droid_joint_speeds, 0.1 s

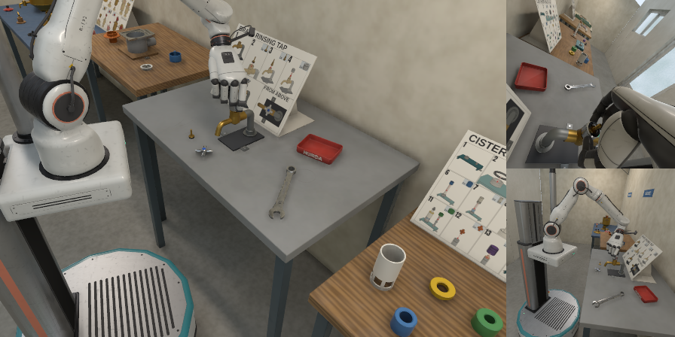R joints -31 26 101 -60 93 109, 540 141 974, -1 -2 -100, -2 -100 2, 16, tips 24 38 155, 25 88 156, 9 62 94, -14 58 83, -31 58 75. Torso joints 561. Base. Camera 223 -875 1570, 28 73 -62, 94 -33 4

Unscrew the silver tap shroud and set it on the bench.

[-0.01, -0.64, 0.91, -0.27, -1.47, -0.43, 0.99, 0.000, 0.000, 0.000, 0.000, 0.000, 0.000, -0.001, 0.011, -0.025, 0.001, 0.004, -0.016, -0.006, 0.012, -0.030, 0.000, 0.000, 0.000, 0.00]
